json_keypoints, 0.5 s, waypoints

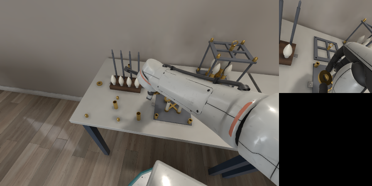R 443 319 975, 4 11 -99, 99 -12 3, 20, tips 24 38 154, 24 94 156, 9 64 89, -14 61 80, -31 60 72. Base. Head 27 49. Camera 10 192 1487, 58 29 -76, 45 -89 0
{"arm": {"points": [438.0, 306.1, 1094.3, 423.0, 321.9, 974.6, 462.9, 316.9, 975.8], "thumb": [23.8, 37.5, 154.4], "index": [24.2, 94.3, 155.9], "middle": [9.2, 63.9, 88.6], "ring": [-14.0, 60.9, 79.7], "little": [-31.2, 59.6, 72.2]}, "base": [0.0, 0.0, 0.000], "head": [0.464, 0.861]}

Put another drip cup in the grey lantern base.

{"arm": {"points": [472.2, 153.3, 1039.6, 475.4, 168.4, 920.0, 493.0, 151.5, 920.8], "thumb": [24.6, 44.0, 152.6], "index": [25.1, 87.8, 153.7], "middle": [9.2, 63.6, 88.5], "ring": [-14.2, 61.2, 79.5], "little": [-30.2, 58.7, 72.6]}}
